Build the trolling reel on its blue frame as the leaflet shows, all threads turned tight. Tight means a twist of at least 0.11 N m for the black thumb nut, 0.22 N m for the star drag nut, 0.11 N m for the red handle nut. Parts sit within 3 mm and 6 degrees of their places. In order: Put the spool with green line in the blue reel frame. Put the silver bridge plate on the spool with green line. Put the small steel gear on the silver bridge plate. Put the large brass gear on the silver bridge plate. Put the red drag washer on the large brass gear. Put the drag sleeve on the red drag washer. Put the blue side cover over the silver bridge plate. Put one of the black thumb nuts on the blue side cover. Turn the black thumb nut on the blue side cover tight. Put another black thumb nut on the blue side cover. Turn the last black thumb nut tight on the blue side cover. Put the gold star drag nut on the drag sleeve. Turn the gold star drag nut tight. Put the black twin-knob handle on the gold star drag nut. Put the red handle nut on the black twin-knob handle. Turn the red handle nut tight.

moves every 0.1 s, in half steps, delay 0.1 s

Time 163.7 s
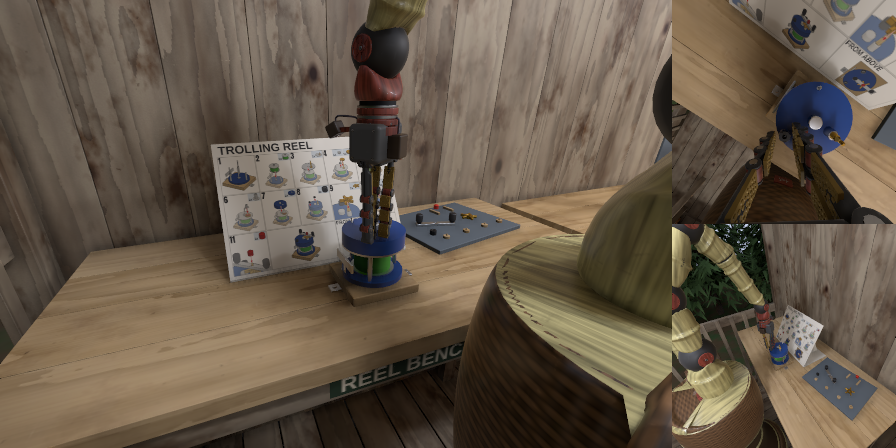C522 R516553378500600499550501587027e557397337

R503496499502392501500
R502498501500390500500
R504498502500390500500
R504498500500390500500
R503496499502390501500
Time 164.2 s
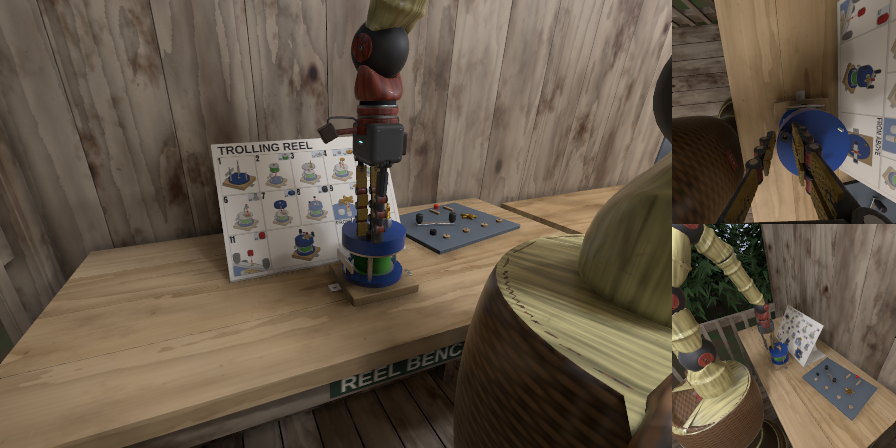C522 R517553378500600500452500588027e557397337

R502496501502390501500
R502498501500390500500
R502498501500390500500
R502496501501390503500
R502496501501390503500
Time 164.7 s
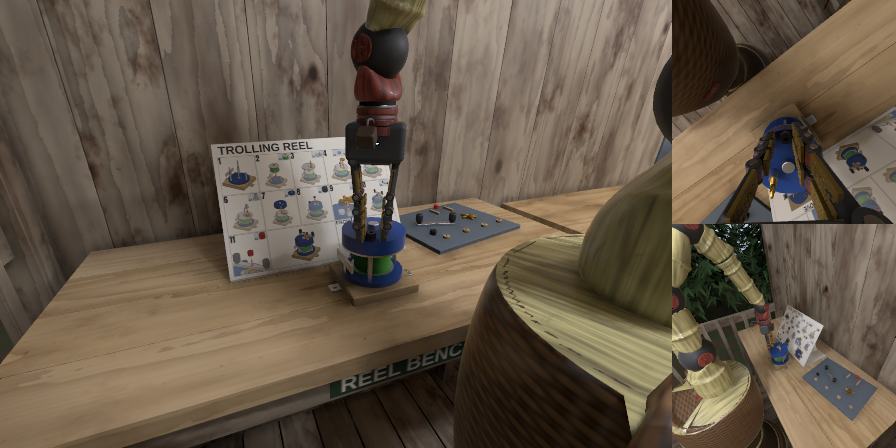C522 R516553378500600500400500502027e557397336

R504496500502390501500
R502498501502390501500
R500498500500390500500
R503498499500390500500
R503496499502390501500
